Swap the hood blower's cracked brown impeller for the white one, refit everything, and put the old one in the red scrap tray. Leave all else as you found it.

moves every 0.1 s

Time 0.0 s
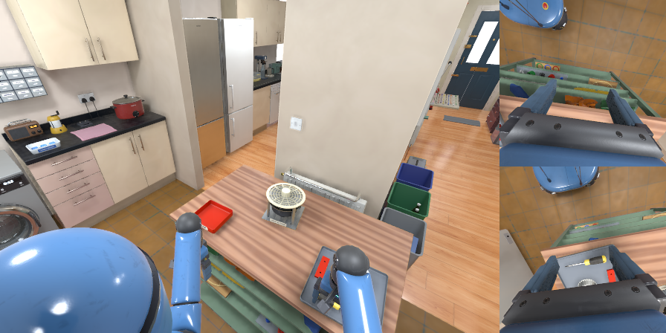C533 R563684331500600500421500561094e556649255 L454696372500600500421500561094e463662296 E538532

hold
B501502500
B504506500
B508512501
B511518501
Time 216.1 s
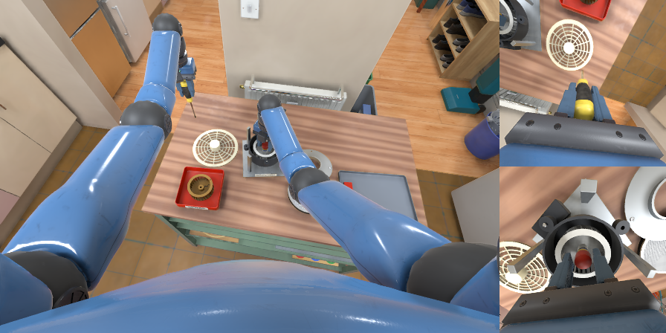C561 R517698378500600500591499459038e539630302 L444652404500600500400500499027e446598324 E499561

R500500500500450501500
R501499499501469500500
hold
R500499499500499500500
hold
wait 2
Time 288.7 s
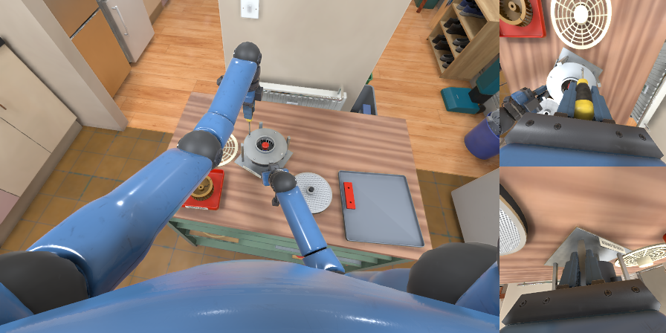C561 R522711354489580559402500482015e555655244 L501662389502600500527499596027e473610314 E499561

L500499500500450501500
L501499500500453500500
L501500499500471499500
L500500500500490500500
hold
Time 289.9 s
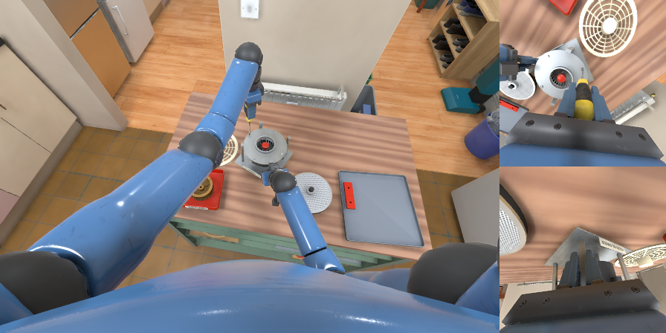C561 R522711354489580559402500482015e555655244 L501662389501600501463499593027e474610314 E499561

L504487497500495500500
L510476494500490500500
L522478487500486500500
L532486481500484500500
L536494478500483500500
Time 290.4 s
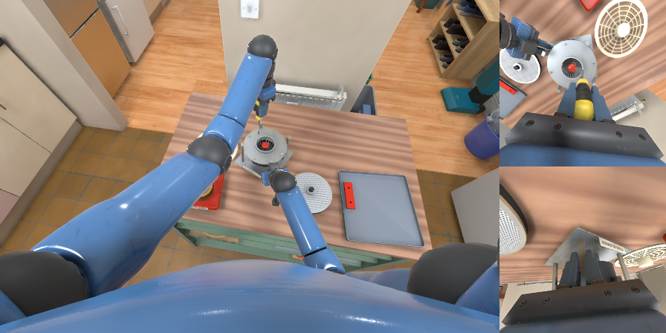C561 R522711354489580559402500482015e555655244 L512653383501600502443499582027e479611311 E499561

L537499478500482500500
L538503478499482500500
L536504479499482500500
L532503481500484500500
L526501484500488499500
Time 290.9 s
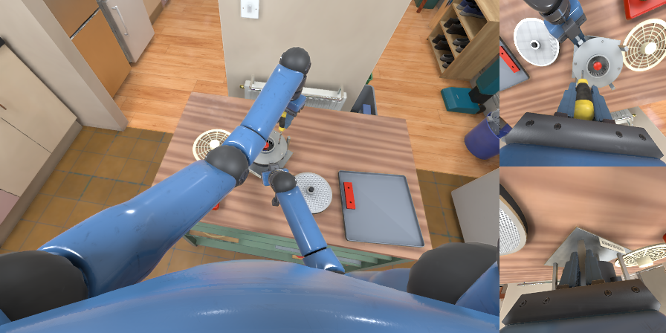C561 R522711354489580559402500482015e554655245 L531655372500600502420499560027e489612305 E499561

L515500491500493499500
hold
hold
hold
hold
hold
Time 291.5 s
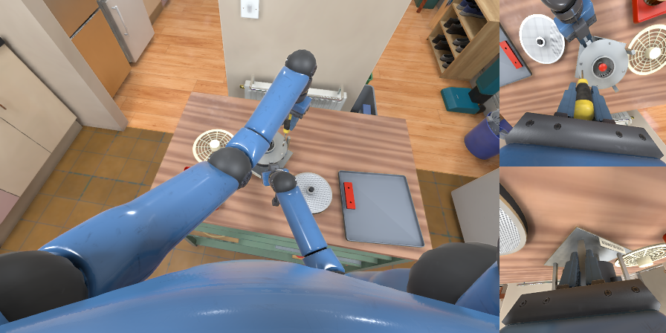C561 R522711354489580559402500482015e555655244 L534655370501600501417500556027e490612304 E499561

L500508496
L500515492
L500517492
L500514493
L500511496
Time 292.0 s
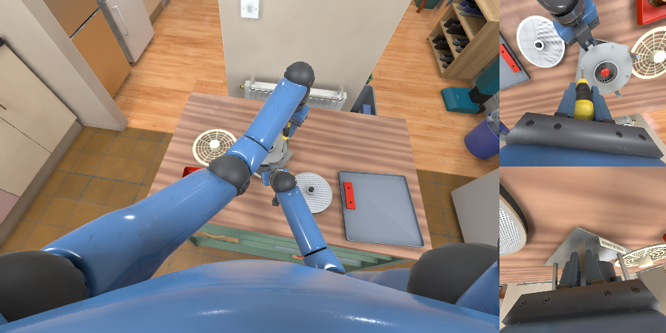C561 R522711354489580559402500482015e555655244 L534662367501600501417500556027e489617301 E499561

L500508499
hold
hold
L500503499500523500500
L500503499500546500500
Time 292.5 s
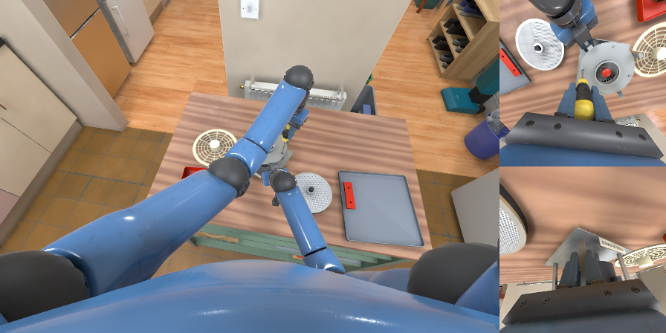C561 R522711355489580559402500482015e554655245 L534663367501600501420500560027e489617301 E499561

L500503499500554500500
L500502500500555500500
L500502500500555500500
L500502499500556500500
L500502499500555500500
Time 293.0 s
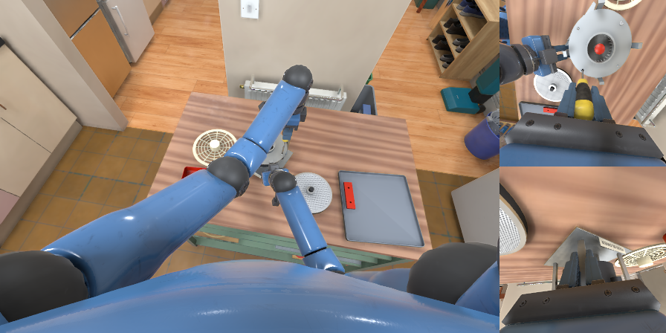C561 R522711354489580559402500482015e555655245 L534663367502600500521499598027e489617301 E499561

L500502499500555500500
L500502499500555500500
L500502499500555500500
L499502499500555500500
L499503500500555500500
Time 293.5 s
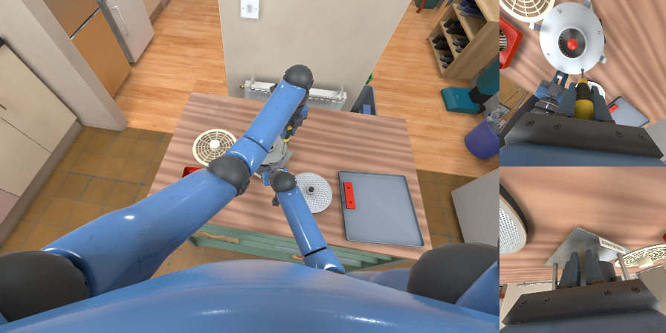C561 R522711354489580559402500482015e554655245 L534663367501600499595499532027e489616302 E499561

L499503500499555500500
L499503500500552500500
L500503499500532500500
L500502499500512500500
hold
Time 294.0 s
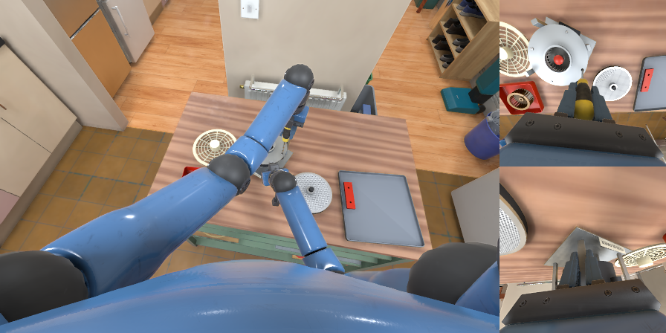C561 R522711355489580559402500482015e554655245 L534663367500600499593499462027e489616302 E499561

hold
L500500500499497500500
L500497500499491500500
L500497500500473500500
L500498499500455500500
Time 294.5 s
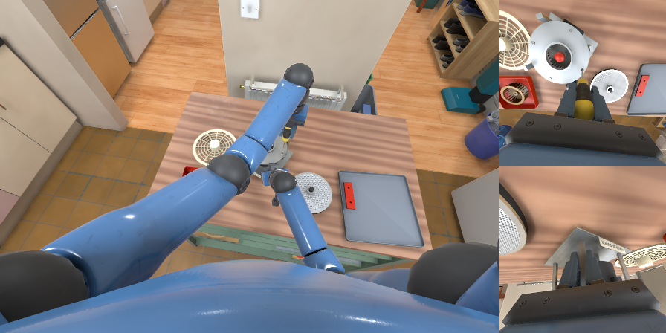C561 R522711354489580559402500482015e554655244 L534663367501600498598499481027e489616302 E499561

L500499499500447500500
L500499500500445500500
L500499500500445500500
L500500500500445500500
L500500500500445501500
